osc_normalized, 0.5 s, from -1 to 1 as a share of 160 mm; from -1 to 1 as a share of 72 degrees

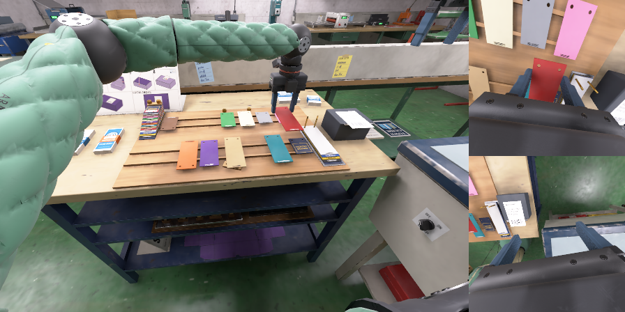R 598 -719 308, 0 0 -100, 0 -100 0, 110. L 700 -343 95, 0 0 -100, -14 -99 0, 57. Camera 143 -28 400, 74 -18 -65, -24 -97 0

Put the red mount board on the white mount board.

[0.000, 0.000, 0.000, 0.000, 0.000, 0.000, -1.00, -0.298, -0.543, -0.012, 0.000, 0.000, 0.000, 0.03]
